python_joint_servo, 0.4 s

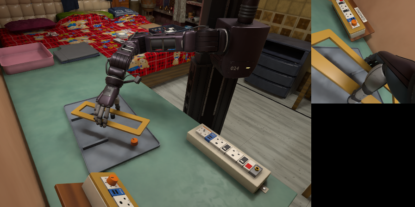R joints 108 125 -105 110 67 -58 21, 268 -564 97, 2 -2 -100, 86 -51 3, 81, tips 12 -11 103, 18 90 104, 4 89 106, -10 89 102, -23 84 88. Torso joints 582. Base. Camera 845 -505 568, -80 15 -58, 15 99 4
arm.servo_j([1.891, 2.173, -1.824, 1.927, 1.169, -1.006, 0.364])
arm.gripper.move(0.081)
arm.move_thumb(0.012, -0.011, 0.103)
arm.move_index(0.018, 0.090, 0.104)
arm.move_middle(0.004, 0.089, 0.106)
arm.move_ring(-0.010, 0.089, 0.102)
arm.move_little(-0.023, 0.084, 0.088)
torso.move(0.582)
base.move(0.000, 0.000, 0.000)

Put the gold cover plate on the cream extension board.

arm.servo_j([1.882, 2.113, -1.857, 2.011, 1.503, -0.960, -0.155])
arm.gripper.move(0.073)
arm.move_thumb(0.011, 0.003, 0.106)
arm.move_index(0.018, 0.082, 0.106)
arm.move_middle(0.004, 0.085, 0.106)
arm.move_ring(-0.010, 0.085, 0.102)
arm.move_little(-0.023, 0.085, 0.088)
